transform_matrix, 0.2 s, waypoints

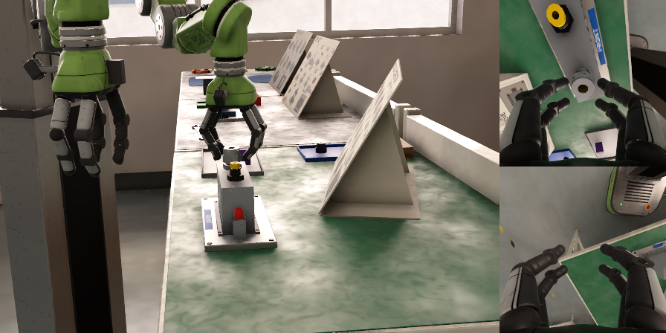R 316 -471 207, 0 1 -100, -11 99 1, 52, tips 18 -34 147, 18 34 146, -18 34 147, -18 -33 146. L 343 -56 128, -1 7 -100, -99 -12 0, 42, tips 18 29 147, 18 -29 147, -18 -29 146, -18 29 146. Base. Camera 843 -1201 412, -37 90 -24, 93 37 -3
right matrix: -0.994 -0.114 -0.002 0.316 -0.114 0.994 0.006 -0.471 0.002 0.006 -1.000 0.207; gripper: 0.052; thumb: 0.018 -0.034 0.147; index: 0.018 0.034 0.146; middle: -0.018 0.034 0.147; ring: -0.018 -0.033 0.146
left matrix: 0.120 -0.993 -0.009 0.343 -0.991 -0.120 0.067 -0.056 -0.068 0.001 -0.998 0.128; gripper: 0.042; thumb: 0.018 0.029 0.147; index: 0.018 -0.029 0.147; middle: -0.018 -0.029 0.146; ring: -0.018 0.029 0.146
base: 0.000 0.000 0.000

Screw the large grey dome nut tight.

right matrix: -0.994 -0.113 -0.002 0.316 -0.113 0.994 0.005 -0.471 0.002 0.005 -1.000 0.207; index: 0.018 0.034 0.147; ring: -0.018 -0.034 0.146
left matrix: 0.452 -0.891 -0.033 0.337 -0.889 -0.453 0.061 -0.057 -0.069 0.002 -0.998 0.127; middle: -0.018 -0.028 0.146; ring: -0.018 0.028 0.146
